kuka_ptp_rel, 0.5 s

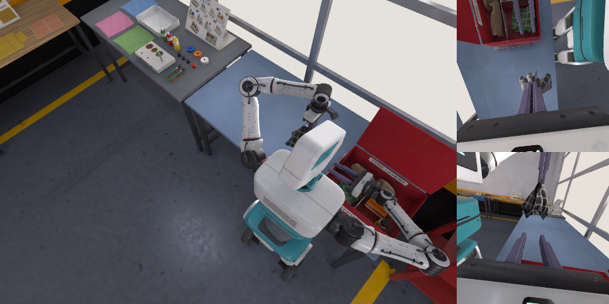R joints 73 68 -100 123 -10 30 -108, 347 -36 213, 3 98 -18, 100 -3 0, 36. L joints 138 37 -103 107 130 -96 -25, 358 145 371, 0 0 -100, -100 3 0, 3. Torso joints 395. Base. Camera -379 -138 1489, 30 39 -87, 69 -72 -8

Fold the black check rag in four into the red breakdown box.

R: PTP_REL {A1 -0.08, A2 -0.08, A3 0.01, A4 -0.12, A5 0.03, A6 0.03, A7 -0.08}
L: PTP_REL {A1 -3.66, A2 1.32, A3 -2.48, A4 5.97, A5 -4.62, A6 5.88, A7 2.40}
L: GRIP(5.3)
